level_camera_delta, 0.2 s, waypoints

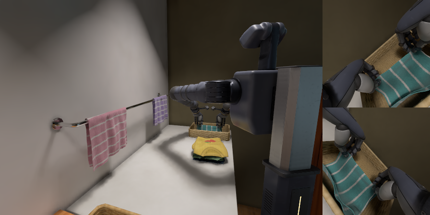R 467 408 1305, -5 100 2, 3 -2 100, 0, tips 17 46 122, 22 58 126, 4 54 124, -12 51 122, -27 53 109. L 327 409 1360, 5 100 -3, -49 0 -87, 0, tips 18 -43 123, 22 -58 126, 4 -56 126, -12 -51 122, -28 -53 109. Base. Camera 492, 0 18 98, 100 3 0

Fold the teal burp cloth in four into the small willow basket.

R505514514500500500500t501512495i499487495m501497498r500500500l500501500 L505513514501500500500t500485494i498512495m500505497r500499500l500499500 B500500500
